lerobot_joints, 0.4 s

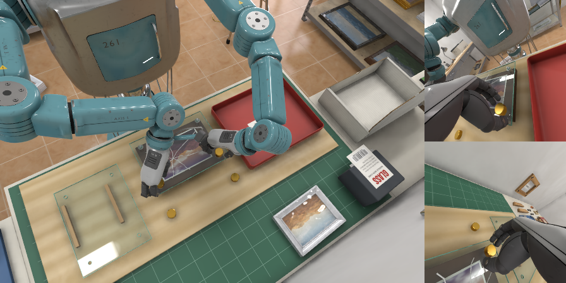R joints 102 12 -108 91 67 -99 135, 527 -99 65, 0 0 -100, 57 -82 0, 35, tips 16 22 124, 24 72 125, 6 72 125. L joints 91 10 -91 41 123 -96 -110, 529 89 64, -1 -1 -100, 77 63 -2, 34, tips 15 -22 124, 24 -71 125, 7 -72 125. Torso joints 288. Base. Camera 770 -130 768, -35 28 -89, 51 86 6
{"right_j1.pos": 102.3, "right_j2.pos": 12.1, "right_j3.pos": -107.8, "right_j4.pos": 91.4, "right_j5.pos": 67.4, "right_j6.pos": -99.3, "right_j7.pos": 135.1, "right_grip.pos": 36, "right_thumb_x.pos": 15.5, "right_thumb_y.pos": 22.3, "right_thumb_z.pos": 124.0, "right_index_x.pos": 23.8, "right_index_y.pos": 71.9, "right_index_z.pos": 125.4, "right_middle_x.pos": 6.3, "right_middle_y.pos": 72.0, "right_middle_z.pos": 125.2, "left_j1.pos": 91.4, "left_j2.pos": 10.2, "left_j3.pos": -91.3, "left_j4.pos": 41.3, "left_j5.pos": 123.4, "left_j6.pos": -96.3, "left_j7.pos": -109.6, "left_grip.pos": 36, "left_thumb_x.pos": 15.3, "left_thumb_y.pos": -21.9, "left_thumb_z.pos": 124.4, "left_index_x.pos": 24.0, "left_index_y.pos": -71.0, "left_index_z.pos": 125.2, "left_middle_x.pos": 6.6, "left_middle_y.pos": -71.6, "left_middle_z.pos": 125.5, "t1.pos": 288.4, "forward.pos": 0.0, "left.pos": 0.0, "turn_left.pos": 0.0}

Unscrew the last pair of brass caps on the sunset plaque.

{"right_j1.pos": 101.9, "right_j2.pos": 11.7, "right_j3.pos": -107.5, "right_j4.pos": 90.3, "right_j5.pos": 68.2, "right_j6.pos": -100.1, "right_j7.pos": 136.4, "right_grip.pos": 36, "right_thumb_x.pos": 15.7, "right_thumb_y.pos": 22.2, "right_thumb_z.pos": 124.0, "right_index_x.pos": 23.7, "right_index_y.pos": 71.8, "right_index_z.pos": 125.4, "right_middle_x.pos": 5.9, "right_middle_y.pos": 72.3, "right_middle_z.pos": 125.4, "left_j1.pos": 91.7, "left_j2.pos": 8.5, "left_j3.pos": -91.8, "left_j4.pos": 39.1, "left_j5.pos": 122.3, "left_j6.pos": -97.9, "left_j7.pos": -112.0, "left_grip.pos": 36, "left_thumb_x.pos": 15.1, "left_thumb_y.pos": -21.6, "left_thumb_z.pos": 124.4, "left_index_x.pos": 23.9, "left_index_y.pos": -70.8, "left_index_z.pos": 125.1, "left_middle_x.pos": 6.6, "left_middle_y.pos": -71.5, "left_middle_z.pos": 124.7, "t1.pos": 288.3, "forward.pos": -0.2, "left.pos": 0.1, "turn_left.pos": 0.0}
